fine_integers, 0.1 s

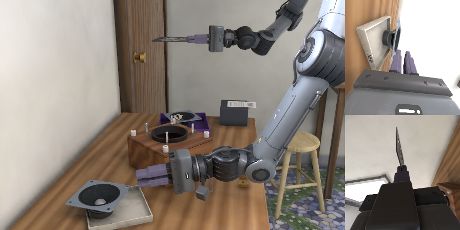R 505 -100 345, 95 32 0, 0 0 -100, 1. L 492 510 90, 93 36 -12, 11 4 99, 12. Base. Camera 219 1211 508, 25 -91 -33, -97 -26 -2
50529,-9952,34488,-13461,9640,-9648,113,49220,51041,8969,10801,15781,14061,1192,0,0,0

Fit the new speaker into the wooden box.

50531,-9944,34512,-13444,9619,-9656,37,49504,51139,8074,10829,15826,14055,1192,3,-5,0
